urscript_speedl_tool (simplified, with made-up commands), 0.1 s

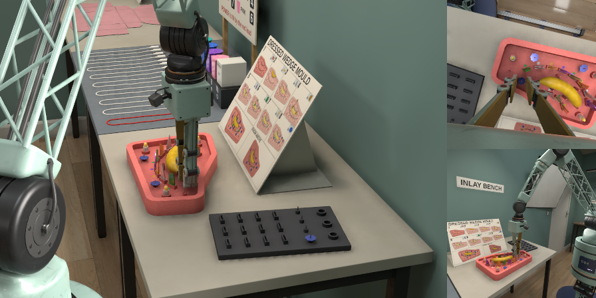R -85 795 1566, 0 100 0, -34 0 94, 26. Base. Camera 1653, 0 42 91, 100 0 0

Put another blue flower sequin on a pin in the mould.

speedl(in_tool([0.000, 0.000, 0.000, 0.00, 0.00, 0.00]), a=5)
rq_move(201)
set_base([0.000, 0.000, 0.00])
